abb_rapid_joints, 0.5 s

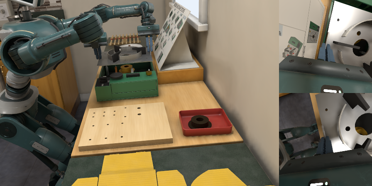R joints 109 26 -91 122 -75 68 11, 317 25 137, 2 34 -94, 100 -8 0, 3. L joints 100 17 -93 58 -66 84 -53, 580 50 136, -3 -33 -94, -100 7 1, 3. Torso joints 252. Base. Camera 407 -1280 506, 7 91 -41, 99 -11 -8
T_ROB_R: MoveAbsJ [109.3,25.7,-91.1,121.9,-74.7,67.7,10.6], vmax, fine, tool0;
T_ROB_R: g_MoveTo 3.4;
T_ROB_L: MoveAbsJ [100.5,16.9,-93.0,57.9,-65.7,83.9,-53.0], vmax, fine, tool0;
T_ROB_L: g_MoveTo 3.4;
Set_torso [252.0];
Set_base [0.0,0.0,0.0];

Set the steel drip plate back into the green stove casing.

T_ROB_R: MoveAbsJ [107.1,34.3,-94.3,127.5,-77.7,66.4,7.4], vmax, fine, tool0;
T_ROB_R: g_MoveTo 0.1;
T_ROB_L: MoveAbsJ [98.0,10.8,-93.5,54.3,-66.7,80.8,-51.4], vmax, fine, tool0;
T_ROB_L: g_MoveTo 0.0;
Set_base [0.1,0.0,0.0];
